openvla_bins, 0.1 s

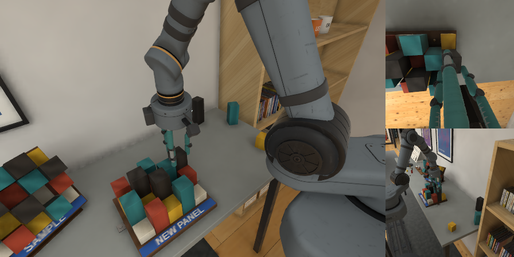R -49 76 614, 1 75 66, 18 -66 73, 52. Base. Camera 557, -5 -82 -57

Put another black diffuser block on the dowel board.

128 128 128 128 128 128 142 128 128 128
